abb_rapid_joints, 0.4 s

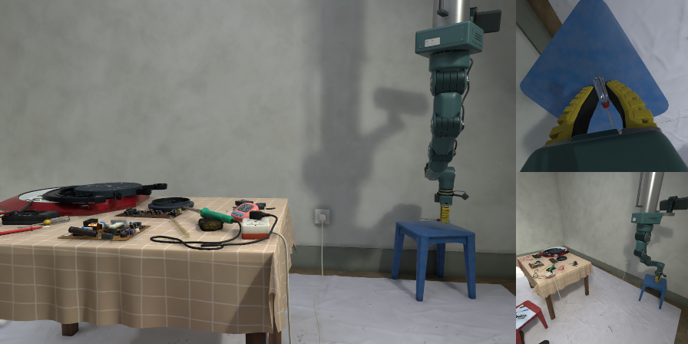R joints -26 2 35 36 0 -66 -90, 408 129 367, 11 5 -99, -90 -43 -12, 14. Torso joints 19. Base. Camera -1448 -491 781, 69 72 -10, 72 -69 -1
MoveAbsJ [-25.7,2.4,34.5,36.2,-0.2,-66.5,-89.5], vmax, fine, tool0;
g_MoveTo 14.3;
Set_torso [18.7];
Set_base [0.0,0.0,0.0];

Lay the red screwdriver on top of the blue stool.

MoveAbsJ [-26.7,18.0,20.8,23.7,0.0,-61.1,-88.7], vmax, fine, tool0;
g_MoveTo 11.2;
Set_base [0.2,0.0,0.0];
